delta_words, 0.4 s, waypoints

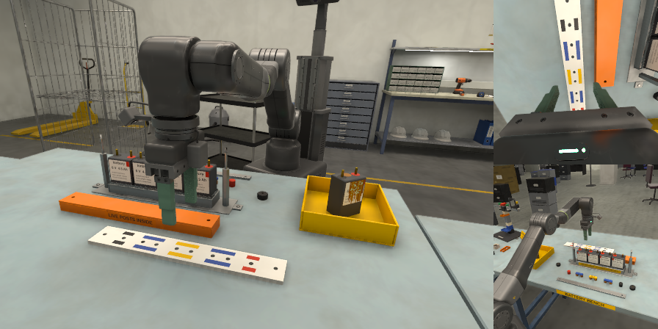R -104 227 421, 0 100 1, 25 -1 97, 67. Base. Camera 321, 1 33 94, 100 -3 0

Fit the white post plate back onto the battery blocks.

R right 2 down 79 near 3 tipaway 0
